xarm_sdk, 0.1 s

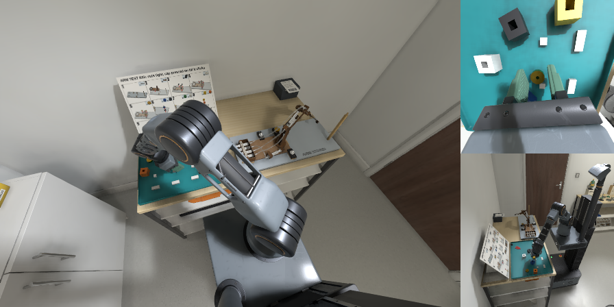R 442 254 43, 6 -37 -93, -99 -16 0, 36. Base. Camera 8 145 682, 54 -17 -82, -30 -95 0
arm.set_servo_cartesian([442.4, 254.4, 42.6, 179.9, -22.0, -80.8])
arm.set_gripper_position(328)
base.move(0.0, 0.0, 0.0)

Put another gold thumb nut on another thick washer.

arm.set_servo_cartesian([443.4, 254.2, 23.5, 180.0, -22.0, -80.8])
